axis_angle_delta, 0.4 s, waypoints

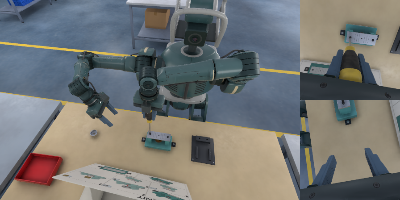R 325 -321 148, 0 51 -86, 100 1 0, 60. L 332 -144 215, -1 0 -100, 10 100 0, 29. Base. Camera 758 -59 790, -66 -13 -74, -18 98 -1

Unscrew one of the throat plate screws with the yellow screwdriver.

right position: 0.0 0.1 0.0
left position: -0.2 -0.2 0.0; rotation: -0.01 0.00 -1.00 53.4; gripper: 0.0
base: 0.1 0.0 0.0
